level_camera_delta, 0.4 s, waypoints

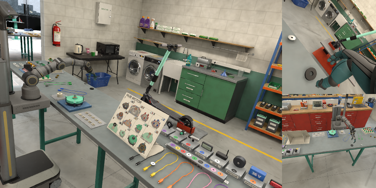R -441 665 2059, 0 100 -1, 58 1 81, 60, tips 13 3 105, 18 76 106, 4 76 105. Base. Camera 773, 5 34 94, 99 -15 0

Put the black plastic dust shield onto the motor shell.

R502597510501499500501t500500500i500500500
